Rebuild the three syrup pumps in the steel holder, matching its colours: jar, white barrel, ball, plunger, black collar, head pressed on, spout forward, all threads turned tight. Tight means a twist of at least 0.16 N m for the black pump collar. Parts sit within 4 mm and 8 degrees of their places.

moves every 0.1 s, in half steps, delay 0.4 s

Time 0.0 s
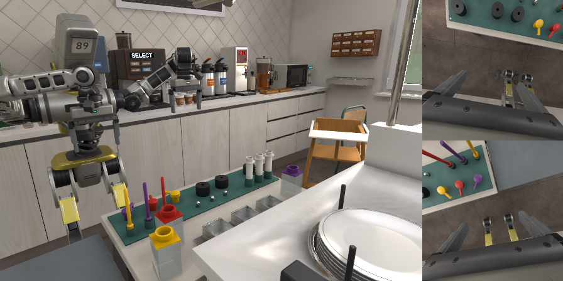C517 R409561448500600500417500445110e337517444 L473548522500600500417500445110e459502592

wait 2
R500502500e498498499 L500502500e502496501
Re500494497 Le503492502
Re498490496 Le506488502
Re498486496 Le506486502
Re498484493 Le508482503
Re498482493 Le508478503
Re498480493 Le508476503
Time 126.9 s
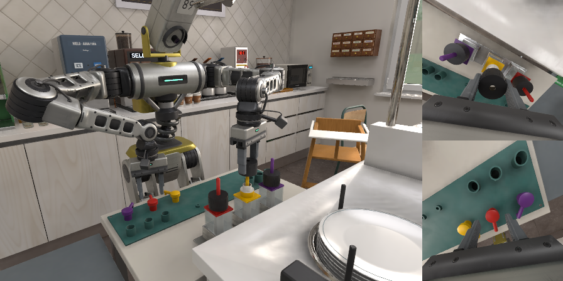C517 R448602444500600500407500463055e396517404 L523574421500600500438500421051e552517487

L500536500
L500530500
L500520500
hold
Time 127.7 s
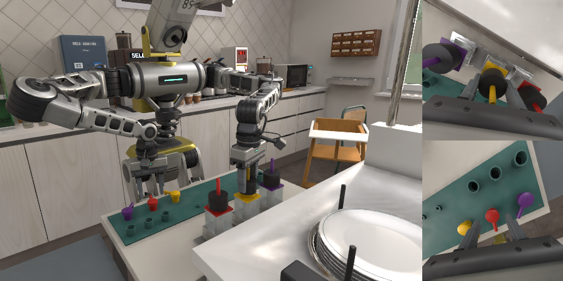C517 R448602444500600500407500463055e396517404 L523586421500600500438500421051e551523487

L500502500500580500500e500496500
L500502500500600500500
L500502500500606500500
L500502500500608500500e502494501
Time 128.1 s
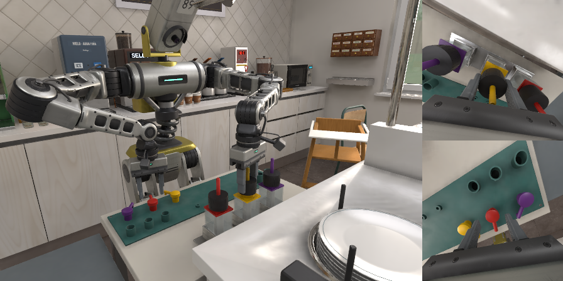C517 R448602444500600500407500463055e396517404 L523586421500600500428500430050e551523487

L502504501500608500500
L502504501500606500500
L502504501500606500500
L502504501500608500500e502494501
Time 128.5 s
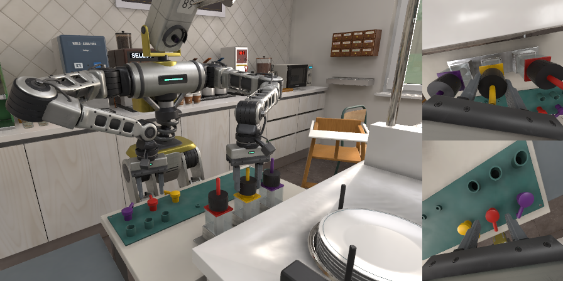C517 R448602444500600500407500463055e396517404 L523586421500600500400500495050e551522487

L502504501500606500500
L503504500500606500500
L503504500500606500500
L503502500500608500500e500498500
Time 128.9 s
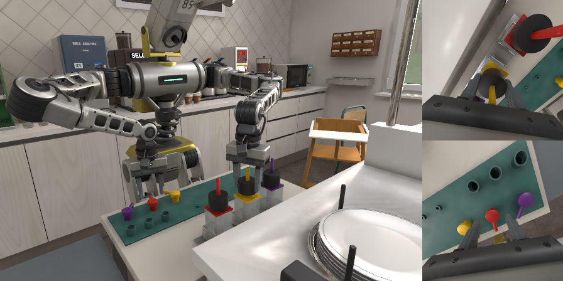C517 R448602444500600500407500463055e396517404 L523586421500600500434500575050e551522487

L503502500500608500500
L503502500500608500500
L503502500500606500500e502494501
L501502498500606500500
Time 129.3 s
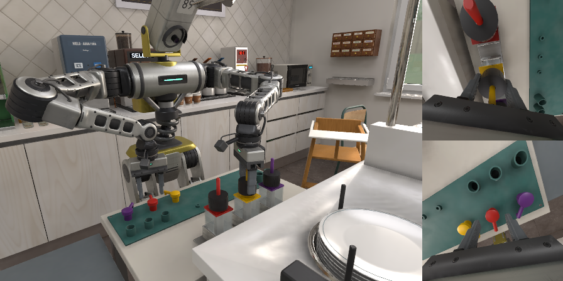C517 R448602444500600500407500463055e396517404 L523586421500600500497500600050e551521487

L501504498498608499500
L500504500498604499500
L500504500500590500500
L500504500500570500514e500496500
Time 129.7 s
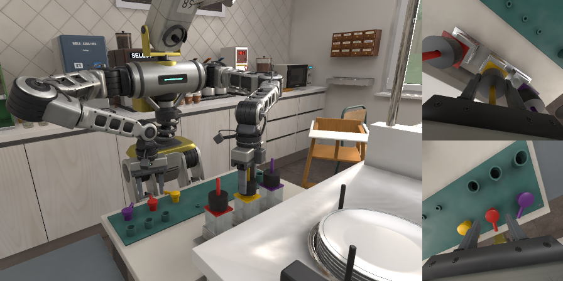C517 R448602444500600500407500463055e396517404 L523586421500600500576500565050e551521487

L500502500500538500500
L500496500500508500500
L500496500500476500500
L500498500500448500500
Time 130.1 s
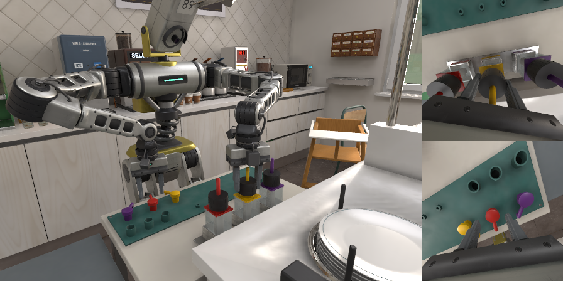C517 R448602444500600500407500463055e396517404 L523586421500600500600500510056e551521487

L500500500500420500500
L500500500500402500500e500502500
L500500500500396500500
L500500500500394500500e500500500
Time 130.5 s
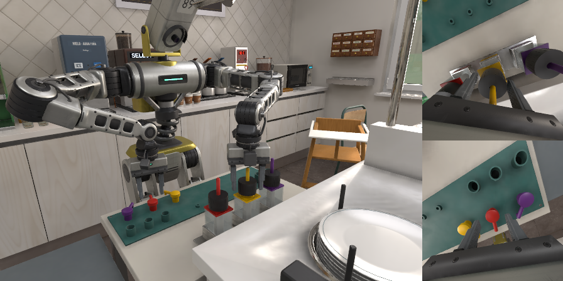C517 R448602444500600500407500463055e396517404 L523586421500600500599500512064e551521487

L500500500500394500500
L500500500500394500500
L500500500500392500500e500498500
L500500500500392500500
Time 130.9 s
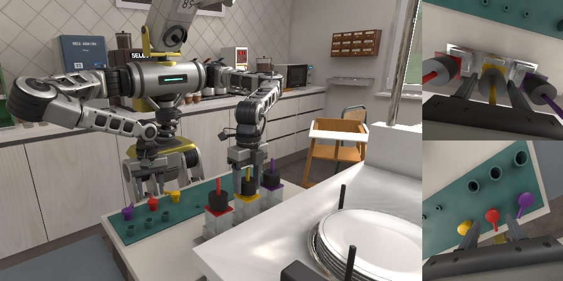C517 R448602444500600500407500463055e396517404 L523586421500600500567500574064e551521487

L500500500500394500500
L500500500500394500500e500502500
L500500500500394500500
L500500500500392500500
